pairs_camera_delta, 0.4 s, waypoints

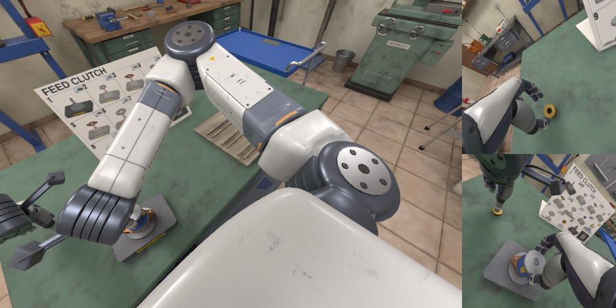R -259 148 443, 0 62 78, -62 -62 49, 50, tips 15 13 125, 24 78 126, 6 78 125, -10 43 56, -22 42 51. L -486 189 478, 0 62 78, 91 33 -26, 46, tips 15 -16 124, 24 -77 126, 7 -77 125, -10 -40 66, -21 -39 60. Base. Camera 549, 0 -62 -78

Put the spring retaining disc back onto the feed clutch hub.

R: position x=+0 y=+6 z=+7 grip=-15 thumb thumb_x=+2 thumb_y=+30 thumb_z=-6 index index_x=-1 index_y=-15 index_z=-3 middle middle_x=+0 middle_y=-15 middle_z=-4 ring ring_x=+0 ring_y=-1 ring_z=+0 little little_x=+0 little_y=+0 little_z=+0 | L: position x=+0 y=+0 z=+0 grip=-1 thumb thumb_x=+0 thumb_y=+0 thumb_z=+0 index index_x=+0 index_y=+0 index_z=+0 middle middle_x=+0 middle_y=-1 middle_z=+0 ring ring_x=+0 ring_y=+0 ring_z=+0 little little_x=+0 little_y=+0 little_z=+0 | base forward=+0 left=+0 turn_left=+0.0
